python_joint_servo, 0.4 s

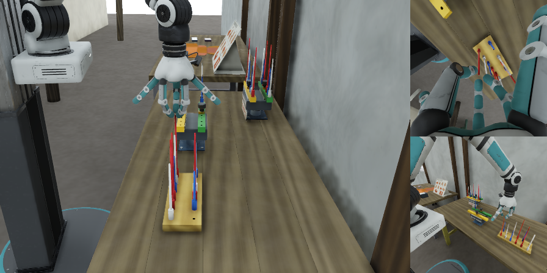R joints 45 29 102 0 50 55, 441 -378 227, 0 1 -100, -17 -98 -1, 18, tips 0 -17 146, 113 -37 129, 10 14 147, -10 14 147, -112 -37 130. Torso joints 714. Base. Camera 361 -1269 561, 16 89 -42, 98 -17 2
arm.servo_j([0.783, 0.501, 1.776, 0.004, 0.868, 0.959])
arm.gripper.move(0.018)
arm.move_thumb(0.000, -0.017, 0.146)
arm.move_index(0.113, -0.037, 0.129)
arm.move_middle(0.010, 0.014, 0.147)
arm.move_ring(-0.010, 0.014, 0.147)
arm.move_little(-0.112, -0.037, 0.130)
torso.move(0.714)
base.move(0.000, 0.000, 0.000)

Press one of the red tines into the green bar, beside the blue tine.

arm.servo_j([0.784, 0.643, 1.789, -0.001, 0.711, 0.961])
arm.move_thumb(0.000, -0.016, 0.147)
arm.move_index(0.113, -0.036, 0.129)
arm.move_middle(0.011, 0.015, 0.147)
arm.move_little(-0.113, -0.037, 0.130)
